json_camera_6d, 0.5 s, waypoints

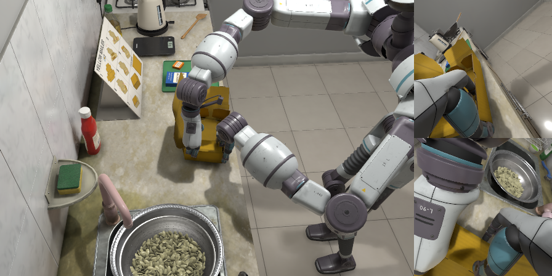R -44 26 1568, 2 32 95, -15 94 -32, 31, tips 21 22 153, 22 93 154, 9 54 93. L 61 56 1601, -15 75 65, 11 66 -74, 30, tips 24 -22 153, 22 -90 154, 9 -55 79. Base. Camera 2112, 1 -70 -71
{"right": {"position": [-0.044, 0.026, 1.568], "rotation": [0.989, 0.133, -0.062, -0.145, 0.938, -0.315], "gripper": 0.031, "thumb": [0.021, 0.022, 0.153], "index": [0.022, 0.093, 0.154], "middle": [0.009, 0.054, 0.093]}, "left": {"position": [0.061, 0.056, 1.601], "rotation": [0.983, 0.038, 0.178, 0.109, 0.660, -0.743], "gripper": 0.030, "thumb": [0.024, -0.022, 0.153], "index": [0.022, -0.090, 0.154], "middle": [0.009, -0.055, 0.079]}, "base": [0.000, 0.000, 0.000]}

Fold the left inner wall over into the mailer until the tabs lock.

{"right": {"position": [-0.043, 0.033, 1.577], "rotation": [0.989, 0.131, -0.062, -0.144, 0.938, -0.315], "gripper": 0.020, "thumb": [0.022, 0.031, 0.152], "index": [0.023, 0.084, 0.153], "middle": [0.009, 0.054, 0.089]}, "left": {"position": [0.060, 0.057, 1.602], "rotation": [0.984, 0.030, 0.177, 0.112, 0.668, -0.736], "gripper": 0.030, "thumb": [0.024, -0.021, 0.153], "index": [0.022, -0.091, 0.154], "middle": [0.009, -0.055, 0.079]}, "base": [0.000, 0.000, 0.000]}
